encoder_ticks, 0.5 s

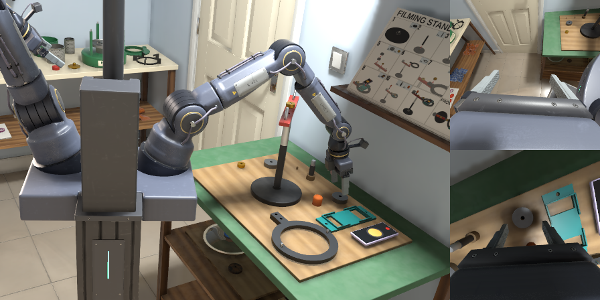R joints 75 41 -11 76 9 30 -4, 141 -759 858, 4 -23 -97, -99 -11 -1, 73. L joints 7 -14 -8 121 32 54 77, 371 203 1194, 46 -61 -64, -87 -44 -20, 110. Torso joints 585. Base. Camera -1337 -54 1717, 88 -17 -44, -14 -98 10
2902,2515,1924,2913,2145,2387,2002,73,2130,1886,1961,3426,2413,2666,2919,110,585,0,0,2048

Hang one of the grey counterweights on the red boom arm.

2901,2540,1928,2888,2139,2388,1989,73,2130,1886,1961,3426,2413,2666,2919,110,585,0,0,2048
